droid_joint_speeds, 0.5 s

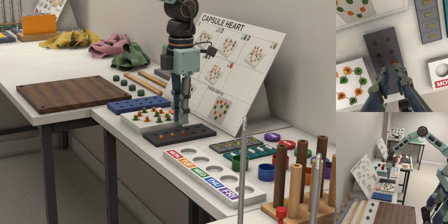R joints 33 58 20 83 -25 43 2, 571 -191 64, 0 0 -100, -8 -100 0, 16. Torso joints 436. Base. Camera -197 -1340 535, 51 80 -32, 84 -54 0

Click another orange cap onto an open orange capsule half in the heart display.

[0.01, 0.02, 0.00, -0.03, 0.00, 0.01, -0.02, 0.89, 0.000, 0.000, 0.000, 0.000]
